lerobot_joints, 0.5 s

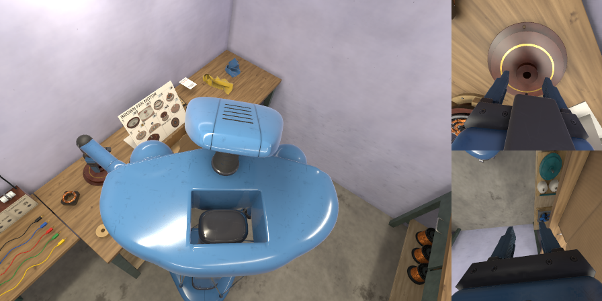R joints -53 -2 120 -28 -113 73, 354 -9 153, 37 -23 -90, 54 84 0, 50. L joints 50 33 58 0 -92 40, 431 637 68, 0 0 -100, 100 0 0, 72. Torso joints 758. Base. Camera -328 86 1380, 55 -12 -83, -5 -99 11
{"right_j1.pos": -53.3, "right_j2.pos": -2.0, "right_j3.pos": 120.0, "right_j4.pos": -28.0, "right_j5.pos": -113.3, "right_j6.pos": 73.5, "right_grip.pos": 53, "left_j1.pos": 50.3, "left_j2.pos": 33.5, "left_j3.pos": 58.1, "left_j4.pos": 0.0, "left_j5.pos": -91.9, "left_j6.pos": 40.0, "left_grip.pos": 76, "t1.pos": 757.7, "forward.pos": 0.0, "left.pos": 0.0, "turn_left.pos": 0.0}

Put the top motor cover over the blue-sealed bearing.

{"right_j1.pos": -53.3, "right_j2.pos": -1.9, "right_j3.pos": 120.0, "right_j4.pos": -28.1, "right_j5.pos": -113.3, "right_j6.pos": 73.5, "right_grip.pos": 53, "left_j1.pos": 50.2, "left_j2.pos": 33.9, "left_j3.pos": 54.9, "left_j4.pos": 0.0, "left_j5.pos": -88.8, "left_j6.pos": 57.5, "left_grip.pos": 76, "t1.pos": 757.6, "forward.pos": -0.1, "left.pos": 0.1, "turn_left.pos": 0.0}
